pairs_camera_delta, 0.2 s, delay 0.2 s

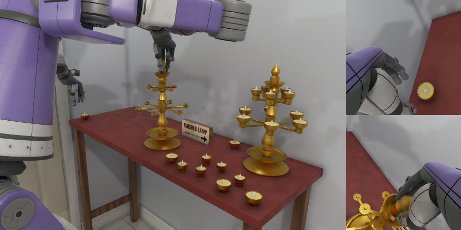R -38 -169 1039, -1 96 29, 36 -27 89, 16, tips 10 30 123, 25 60 125, 7 61 125, -10 41 57. L -458 -66 1372, 0 94 33, -13 33 -94, 46, tips 15 -16 125, 24 -78 125, 6 -77 125, -10 -40 66. Base. Camera 431, 1 -96 -29

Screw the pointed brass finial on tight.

R: position x=-1 y=+0 z=+0 rotation rx=-0.2 ry=+18.4 rz=+5.1 grip=-15 thumb thumb_x=+12 thumb_y=+33 thumb_z=-15 index index_x=-4 index_y=-16 index_z=-7 middle middle_x=-1 middle_y=-16 middle_z=-8 ring ring_x=-1 ring_y=+1 ring_z=-2 | L: position x=+0 y=+0 z=+0 thumb thumb_x=+0 thumb_y=+0 thumb_z=+0 index index_x=+0 index_y=+0 index_z=+0 middle middle_x=+0 middle_y=+0 middle_z=+0 ring ring_x=+0 ring_y=+0 ring_z=-1 | base forward=+0 left=+0 turn_left=+0.0
